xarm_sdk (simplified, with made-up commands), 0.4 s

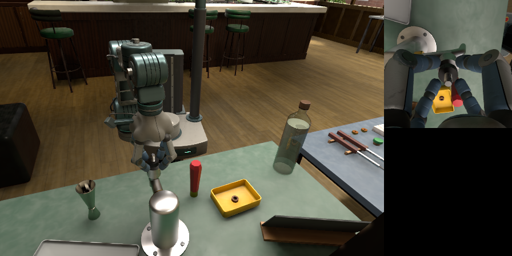R 488 -61 1125, 0 -1 -100, -76 65 0, 41, tips 0 -30 157, 30 0 158, 0 30 158, -30 0 158. Base. Camera 987 -54 1556, -82 16 -55, 17 98 4
arm.set_servo_cartesian([488.2, -60.8, 1124.6, -180.0, -0.4, -130.4])
arm.set_gripper_position(215)
arm.move_thumb(0.0, -29.6, 157.2)
arm.move_index(29.8, 0.0, 157.5)
arm.move_middle(0.0, 29.9, 157.7)
arm.move_ring(-30.5, 0.0, 157.9)
base.move(0.0, 0.0, 0.0)

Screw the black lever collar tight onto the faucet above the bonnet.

arm.set_servo_cartesian([488.1, -60.4, 1124.5, -180.0, -0.3, -82.0])
arm.set_gripper_position(159)
arm.move_thumb(0.0, -25.6, 158.2)
arm.move_index(24.8, 0.0, 157.5)
arm.move_middle(0.0, 23.9, 157.7)
arm.move_ring(-24.5, 0.0, 157.9)
base.move(0.1, 0.0, 0.0)
